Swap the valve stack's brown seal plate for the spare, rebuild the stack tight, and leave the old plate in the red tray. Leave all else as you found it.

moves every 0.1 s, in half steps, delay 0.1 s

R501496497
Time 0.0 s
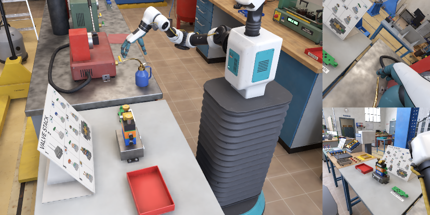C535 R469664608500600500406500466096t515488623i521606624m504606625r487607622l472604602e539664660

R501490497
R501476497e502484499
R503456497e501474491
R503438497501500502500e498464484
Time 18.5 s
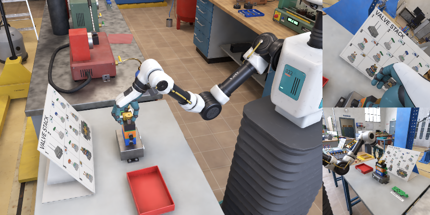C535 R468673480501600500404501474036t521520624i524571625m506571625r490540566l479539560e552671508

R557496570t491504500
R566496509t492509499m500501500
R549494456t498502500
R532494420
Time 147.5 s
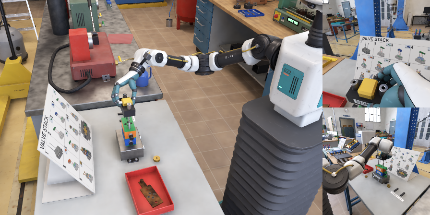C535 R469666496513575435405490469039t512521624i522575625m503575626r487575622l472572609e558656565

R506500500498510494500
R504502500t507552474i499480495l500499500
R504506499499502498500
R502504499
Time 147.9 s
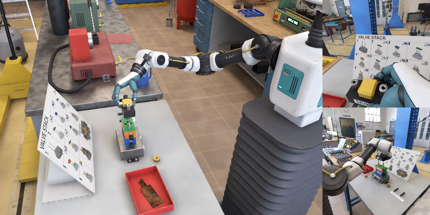C535 R469668496512574434404492474039t513521624i521576625m503575626r487575622l472572609e559656566

R504500499
hold
Ri501479494l499500500
hold
R504496500
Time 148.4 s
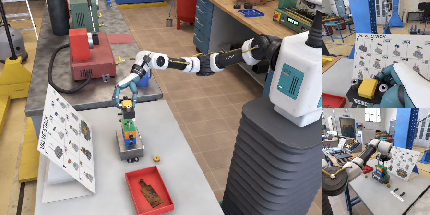C535 R469669496512574434404492474039t513521624i521576625m503575626r487575622l471572609e559657565

R504512499t507552474l502500500
R504528499498502501500
R504526499
hold
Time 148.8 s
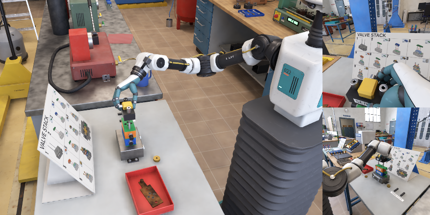C535 R469673496512574434404492474039t513521624i521576625m503575626r487575622l472572609e561659565

hold
Rt508552474l500499500
hold
R501494497
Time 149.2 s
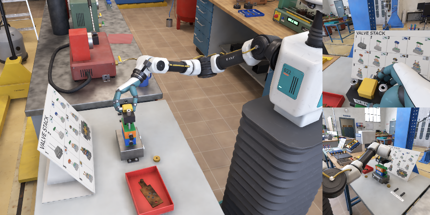C535 R469674496511574434404492475039t514521624i521576625m503575626r487575622l472572609e561659565

R500494496
R502496493
R502498495l499501500
R504500494
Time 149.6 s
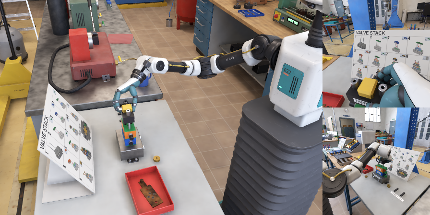C535 R469674496511574434404492475039t514521624i521576625m503575626r487574621l472571609e561660564

R504500494
R505498496i499479495l502500500
hold
hold
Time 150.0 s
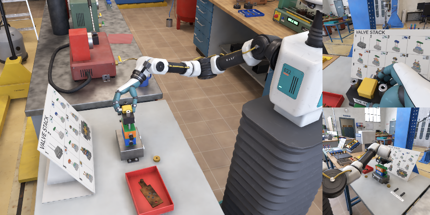C535 R469675496511574434404492475039t514521624i521576625m503575626r487574621l471572609e561660564

R502494495l500497500
hold
hold
R506494500l500500499
R508494503l500502500
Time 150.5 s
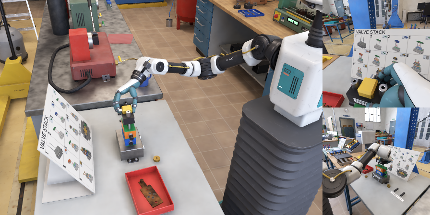C535 R469675496512574434404492474039t514521624i520576625m503574626r487574621l471570609e561660564

hold
R507492502499500498500l501500500
R507490502l502497500
R505486502
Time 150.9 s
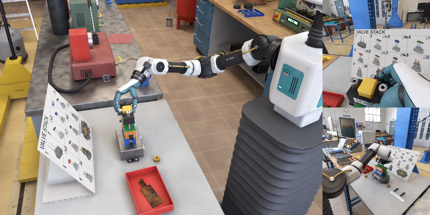C535 R469675496512574434404492474039t514521624i520576625m503575626r487574621l471572609e561659565

R507484502l500499500
R506482500
R506484498
R503486497i501478494l500501500
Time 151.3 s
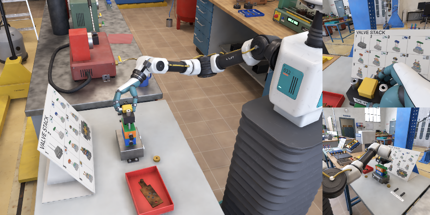C535 R469674496512574433404492474039t514521624i520576625m503575626r487574622l471571609e561659565

hold
R504492499
hold
Rl501499500
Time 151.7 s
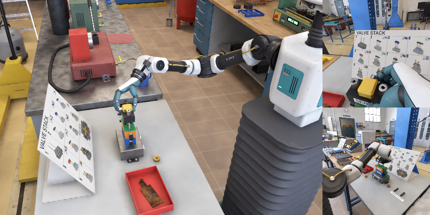C535 R469674496512574434404493474039t514521624i521576625m503575626r487574622l472571609e561659565

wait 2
R500494496
R500496496
R500498496
R503500497t508552474l499500500
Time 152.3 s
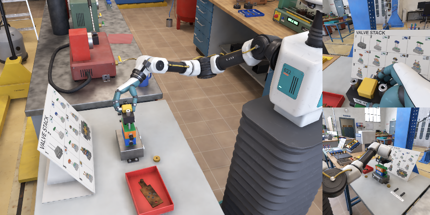C535 R469674496512574434404493474039t515521624i521576625m503574626r487574621l472571609e560660564

R503502497
hold
Rl502501500
hold
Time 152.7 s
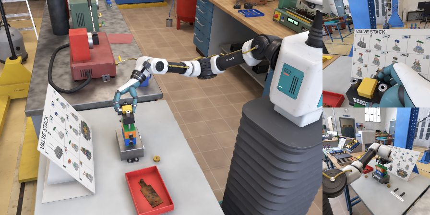C535 R469675496512574434404493474039t515521624i521576625m503574626r487574621l472572609e560660563

R502494495
Rl500498500
hold
R506494498
R509494501l499500500
R509494501
R509494501t506552474l500502500
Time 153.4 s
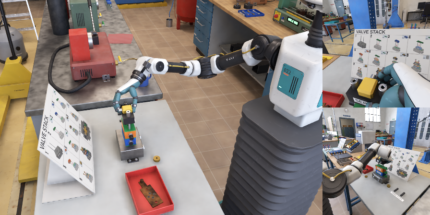C535 R469675496512574434404492474039t515521624i521576625m503574626r487574621l471570609e561659564

R509490501
R509488501
R507484502l501498500
R506482500
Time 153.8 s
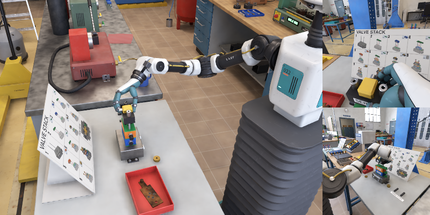C535 R469675496512574434404492474039t514521624i521576625m503575626r487574622l471572609e561659565

R504484499
R503488497l500501500
hold
hold
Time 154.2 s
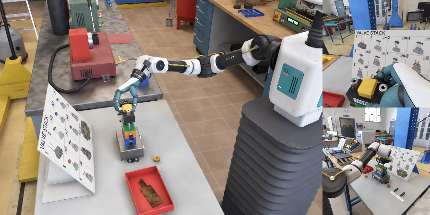C535 R469674496512574434404493474039t514521624i521576625m503575626r487574622l472571609e561659565

hold
R504494499l500499500
R504496499
R504500499
R504500499
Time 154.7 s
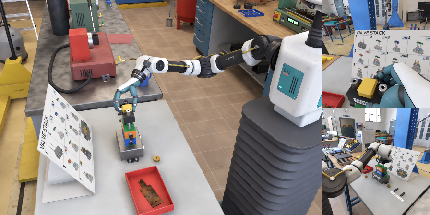C535 R469674496512574434404493474039t515521624i521576625m503575626r487574621l471571609e561659564

R504502499l500501500
hold
hold
Rl501499500
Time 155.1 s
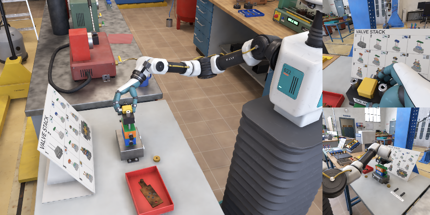C535 R469676496512574434404493474039t515521624i521576625m503574626r487574621l472571609e561660564

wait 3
R506492500
Rl499500500
hold
R506490500
R506486500l502501500
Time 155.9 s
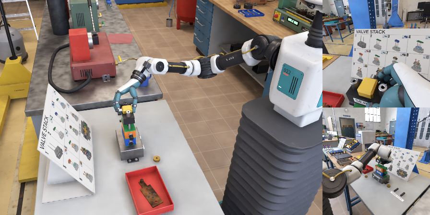C535 R469675496512574434404493474039t515521624i521576625m503575626r487574621l471571609e561659565

R506484500
R506482498
R504484499l499497500
R504486499
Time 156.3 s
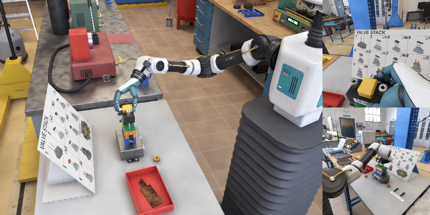C535 R469674496512574434404493474039t515521624i521576625m503575626r487574622l472572609e561659565

hold
Rm502476491r501490497l500502500
Ri499479495l502502500
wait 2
R503492497r501491498l499498500
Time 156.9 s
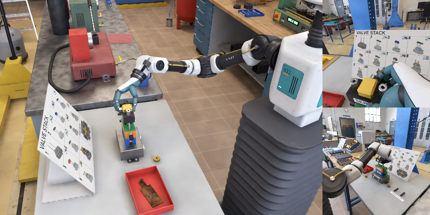C535 R469674496512574434404493474039t515521624i520576625m504575626r487574621l472571609e561659565

R500494496
R500496496
R502498495i500478495l500502500
R502500495l502502500
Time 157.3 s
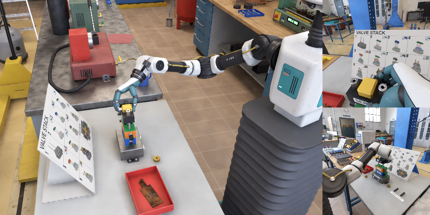C535 R469674496512574434404493474039t515521624i520576625m504574626r488574621l471570609e560660564

R502502495
hold
Rt507552474l499497500
hold
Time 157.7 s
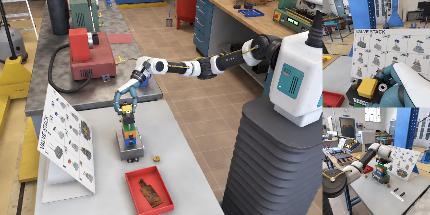C535 R469675496512574434404493474039t515521624i520576625m504574626r488574621l472572609e560660563

hold
R506494500l500502500
R510494503l502502500
hold
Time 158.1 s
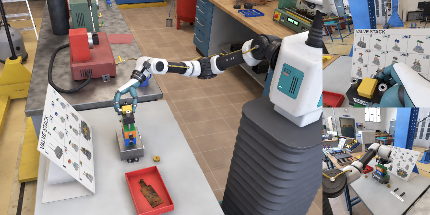C535 R469675496512574434404493474039t515521624i520576625m504575626r488574621l471571609e561660564

hold
R507490502i500478494l499498500
R507486502
R507484502
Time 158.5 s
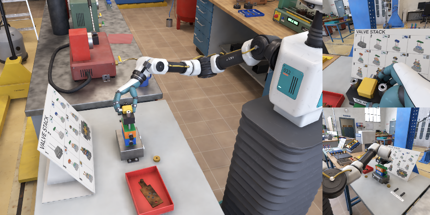C535 R469675496512574433404492474039t515521624i520576625m504575626r488574621l471570609e561659565

R506482500l502502500
R504484499
R503486497
Rl499498500
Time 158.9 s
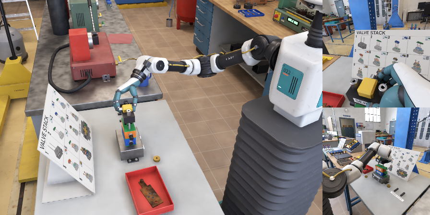C535 R469674496512574433404492474039t515521624i521576625m504575626r488574621l472572609e561659565

hold
hold
R503492497l500502500
R500494496r500491498l502502500
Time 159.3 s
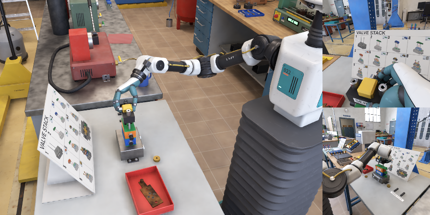C535 R469674496512574434404493474039t515521624i520576625m504575626r488574621l471570609e561659565

R500496496
R502500495
R502500495l499497500
R502502495
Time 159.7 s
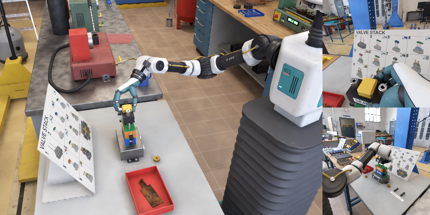C535 R469675496512574434404493474039t515521624i520576625m504574626r487574621l472572610e560660564

hold
Rl500502500
hold
hold
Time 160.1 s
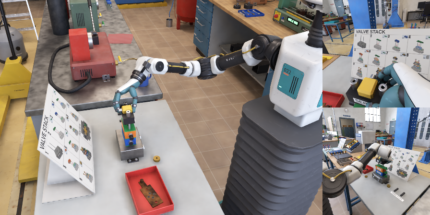C535 R469675496512574434404493474039t515521624i520576625m504574626r487574621l471571610e560660563

R506494500l502501500
R510494503l502499500
Rl501497500
Rl499497500
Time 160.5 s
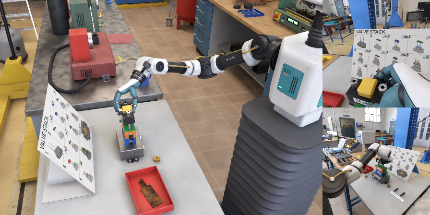C535 R469675496512574434404492474039t515521624i520576625m504575626r487574621l472571610e561659565

R507490502
R507486502l499502500
R507484502
R506482500l502502500
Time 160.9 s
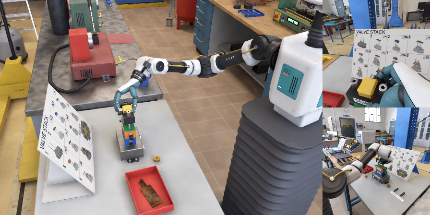C535 R469675496512574433404492474039t515521624i521576625m504575626r487574621l471571610e561659565

R504484499
R503486497l502498499
Rl499497499
hold
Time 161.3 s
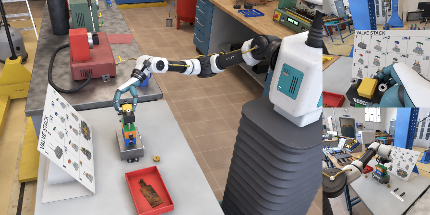C535 R469674496512574433404493474039t515521624i520576625m504575626r487574621l472571609e561659565

Rt508552473l498500500
Rt508552474l501502501
hold
R504492499
R502494495m500476491l499499500
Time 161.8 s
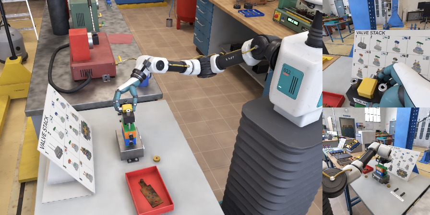C535 R469674496512574434404493474039t515521624i520576625m504575626r487574621l472572610e561659565

R502496495
R502498495
R502500495l502501500
R502502495
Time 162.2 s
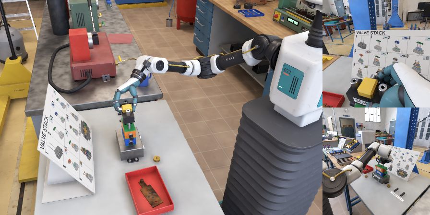C535 R469674496512574434404493474039t515521624i520576625m503574626r487574621l471571610e560660564

R503500497l500501500
Ri501479495l498497500
hold
Rt507552474l502500500
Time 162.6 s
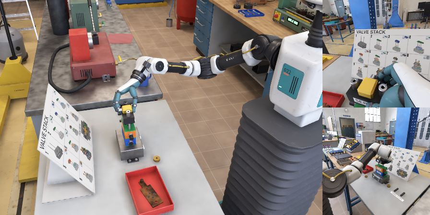C535 R469675496512574434404493474039t515521624i521576625m503574626r487574621l470570610e560660564

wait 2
R506494498l499501500
R509494501l498498499
R510494503
Rl502501500
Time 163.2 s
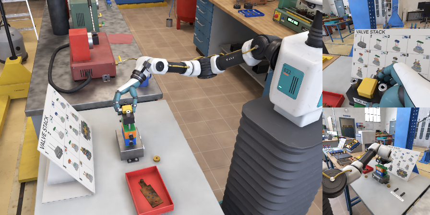C535 R469675496512574434404492474039t515521624i521576625m503575626r487574621l470570609e561659565

R507492502
R507488502
R507484502l499498500
R507482502
